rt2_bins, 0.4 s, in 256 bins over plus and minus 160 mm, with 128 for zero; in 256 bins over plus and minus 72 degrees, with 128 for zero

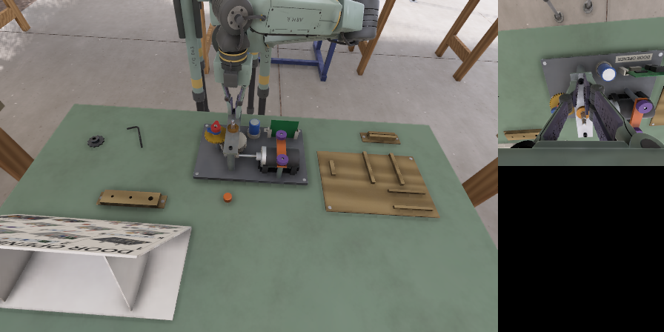R 485 -24 952, 0 1 -100, 26 97 1, 9. Base. Camera 1026 -79 1411, -59 12 -80, 14 99 4

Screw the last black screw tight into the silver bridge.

0 126 125 128 127 129 61 203 128 128 128
